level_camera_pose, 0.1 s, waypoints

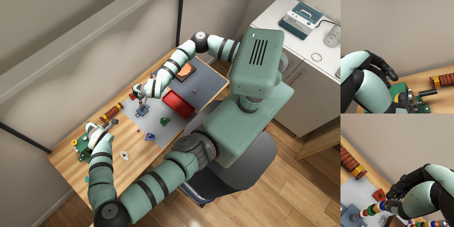R -117 974 519, 0 100 0, -73 0 68, 4, tips 15 33 104, 21 47 105, 6 52 105. L -271 917 337, 15 93 34, 92 0 -39, 14, tips 14 -21 90, 14 -58 92, 6 -36 62. Base. Camera 1970, 3 91 41, 100 -3 0
R471744380500600500427500568004t500500500i500500500m500500500 L432729334515593534592500461014t500500500i500500500m500500500 B500500500

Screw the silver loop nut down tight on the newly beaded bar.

R471744380500600500458500591000t499503499i499499500m500499499 L432729334515593534592500461013m500500498 B501500500
